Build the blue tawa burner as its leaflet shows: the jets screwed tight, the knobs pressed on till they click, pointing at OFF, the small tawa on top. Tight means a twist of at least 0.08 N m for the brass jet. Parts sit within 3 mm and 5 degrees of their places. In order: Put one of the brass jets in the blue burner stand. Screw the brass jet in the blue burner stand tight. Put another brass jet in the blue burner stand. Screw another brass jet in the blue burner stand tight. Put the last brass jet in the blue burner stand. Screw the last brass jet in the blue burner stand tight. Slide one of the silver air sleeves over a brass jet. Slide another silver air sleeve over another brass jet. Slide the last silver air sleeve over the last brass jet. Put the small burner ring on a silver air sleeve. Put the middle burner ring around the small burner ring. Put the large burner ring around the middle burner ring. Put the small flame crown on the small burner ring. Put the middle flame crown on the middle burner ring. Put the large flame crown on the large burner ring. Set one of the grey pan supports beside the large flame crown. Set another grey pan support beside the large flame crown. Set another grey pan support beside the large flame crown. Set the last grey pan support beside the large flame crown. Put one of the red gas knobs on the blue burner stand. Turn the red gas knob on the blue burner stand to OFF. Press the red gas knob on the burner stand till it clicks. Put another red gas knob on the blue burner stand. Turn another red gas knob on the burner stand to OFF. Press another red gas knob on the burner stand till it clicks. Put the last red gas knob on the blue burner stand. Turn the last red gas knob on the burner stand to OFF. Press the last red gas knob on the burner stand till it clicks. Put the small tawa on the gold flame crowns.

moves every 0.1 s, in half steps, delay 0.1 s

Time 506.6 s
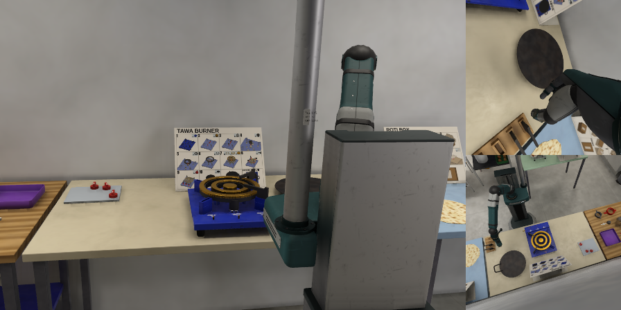C515 R619613637540590480465535587016t516525624i515569625m506543574e590510551

R611500476496520502500
R609502475496520502500
R605512477496518502500
R597534476496516502500
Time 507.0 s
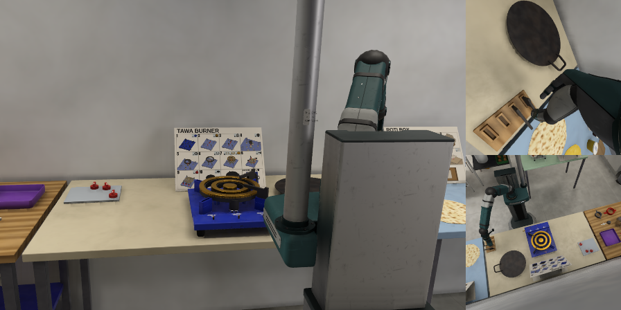C515 R644613631534589470479538590016t516525624i515569625m506543574e603516551

R572562482496510502500
R539584490498504500500
R514586498
R502570498
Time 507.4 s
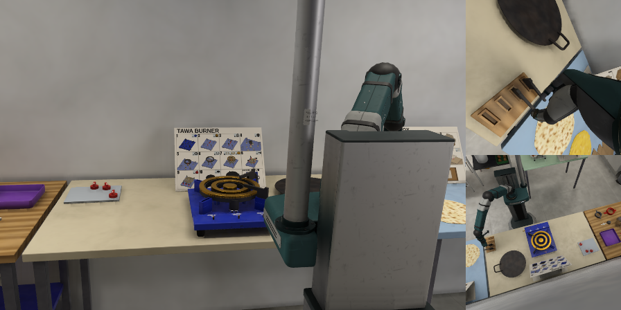C515 R657625628531589466485540590016t516525624i515569625m506543574e609523554

R500544498
hold
R500502502
hold
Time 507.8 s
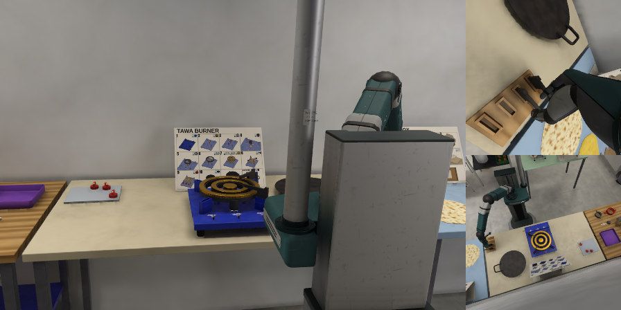C515 R657635628532589466485540590016t516525624i515569625m506543574e611528557

hold
R498522500
R496542498
R498546500
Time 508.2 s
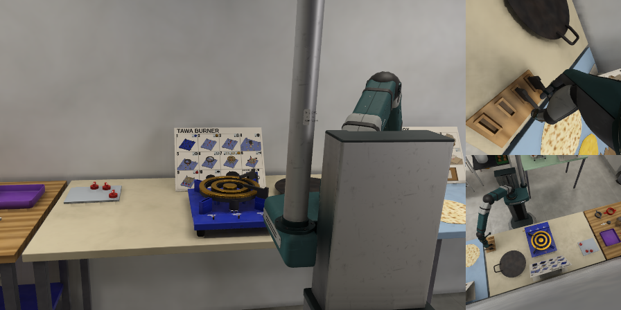C515 R657638628532589466485540590016t516525624i515569625m506543574e611531558

R500534500
R498526500
R498518500
R498510500
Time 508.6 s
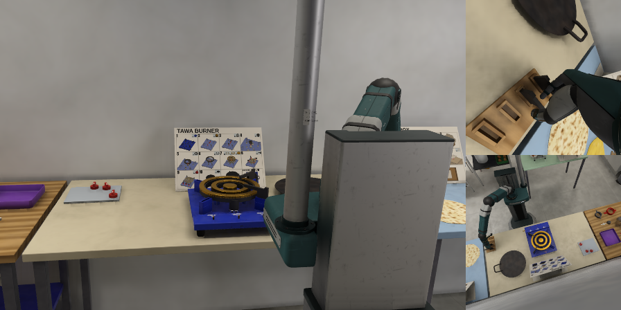C515 R657645628532589466485540590016t516525624i515569625m506543574e612534559

R500504500
hold
R500500500
Rt499504500i500495500
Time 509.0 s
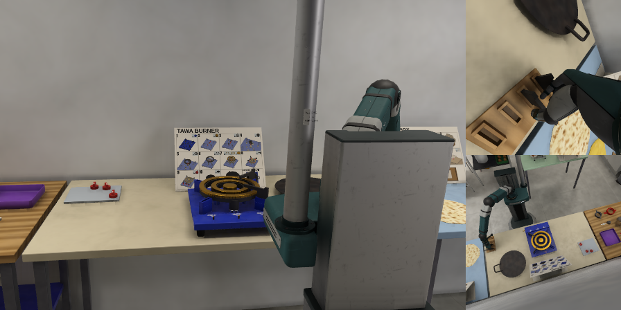C515 R657646628532589466485540590016t516525624i515569625m506543574e612534560

hold
Rt500504500i501495500
Rt500503500i500495500
Rt500503500i500495500
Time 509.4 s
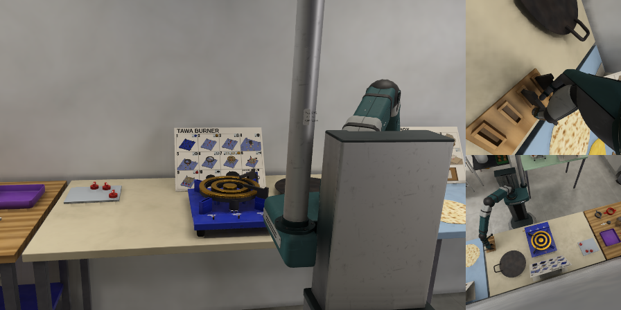C515 R657646628532589466485540590010t515529624i515564625m506543574e612534560

Rt500503500i500495500
Rt500503500i501494500
Rt500503500i501495500
Rt500504500i501494500
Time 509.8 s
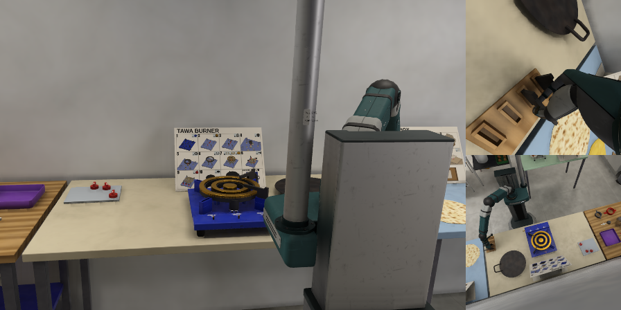C515 R657646628532589466485540590003t515532624i516558626m506543574e612534560

Rt500501500i500497499
Rt501504499i501494498m500500498
Rt500507498i501492497m500500497
Rm500500497
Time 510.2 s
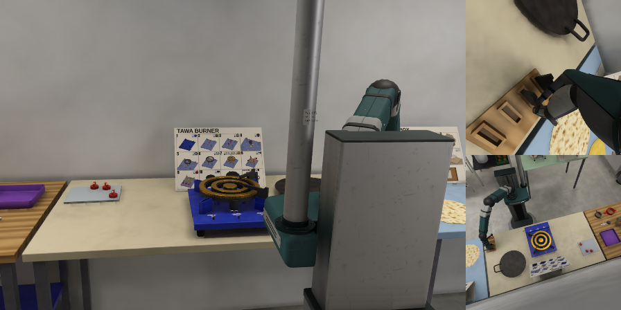C515 R657646628532589466485540590002t515532625i516556626m506543574e612534560

Rt500509498i501491497m500500497
Rm500500497
Rm500500497
Rm500500497
